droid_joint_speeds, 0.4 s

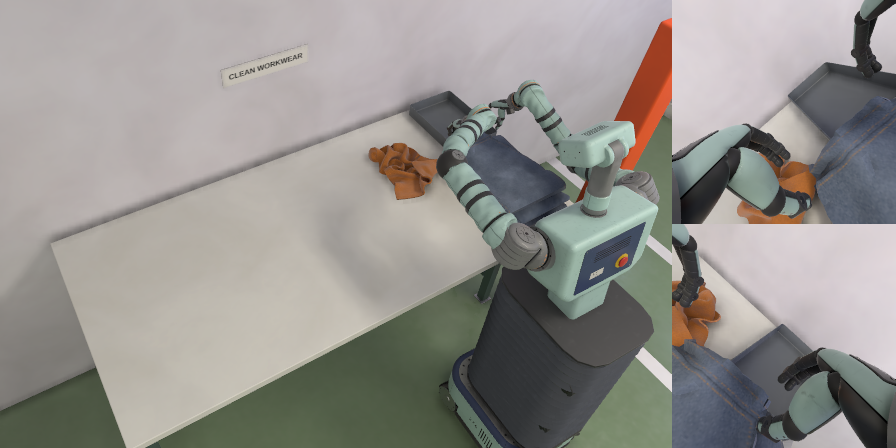R joints 65 29 -8 80 71 -112 57, 669 -198 172, -2 14 -99, 100 8 -1, 44, tips 13 12 105, 17 68 106, 4 68 105. L joints 108 28 -85 70 91 -79 101, 646 -32 172, 0 -11 -99, -100 -9 1, 43, tips 13 -11 105, 17 -67 106, 3 -68 105. Torso joints 212. Base. Camera -544 1183 1554, 57 -34 -75, -49 -87 3

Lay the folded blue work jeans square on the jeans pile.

[0.02, -0.01, -0.01, -0.06, -0.02, 0.04, -0.04, 0.45, 0.000, 0.000, 0.000, 0.000, 0.000, 0.000, 0.000, 0.000, 0.000, -0.02, -0.02, 0.00, -0.06, 0.00, 0.02, -0.05, 0.46, 0.000, 0.000, 0.000, 0.000, 0.000, 0.000, 0.000, 0.000, 0.000, 0.000, -0.220, -0.005, 0.004]
